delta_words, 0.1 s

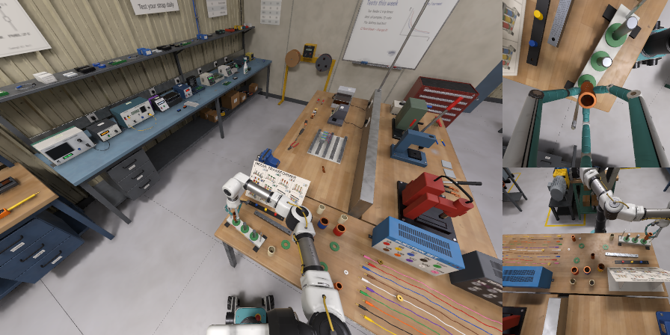R -102 997 516, 0 100 0, -62 0 -78, 29, tips 0 -19 198, 19 11 199, -19 11 199. Base. Camera 1136, 0 73 68, 100 0 0

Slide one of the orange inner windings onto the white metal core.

R down 33 tipaway 0 close 15t500508498i484493494m517493495 B500500500
